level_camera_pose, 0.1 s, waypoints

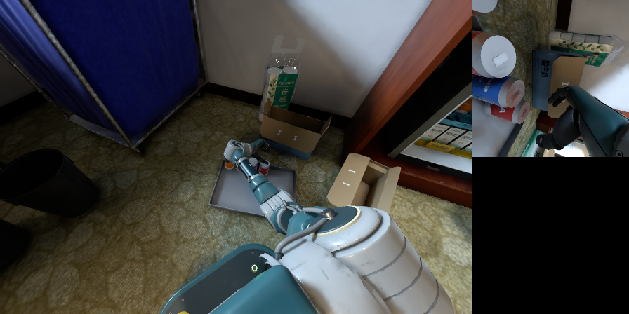R 160 679 536, 80 57 -18, 22 0 98, 67, tips 15 6 124, 23 88 126, 6 88 126, -10 40 66, -21 39 60. Base. Head -32 52. Camera 829, 0 79 61, 100 0 0
R540670384580557482522500598067t500500500i500500500m500500500r500500500l500500500 B500500500 E500500

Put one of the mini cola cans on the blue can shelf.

R540682383580557482522500598068m500499500r500501499 B500501500 E505500
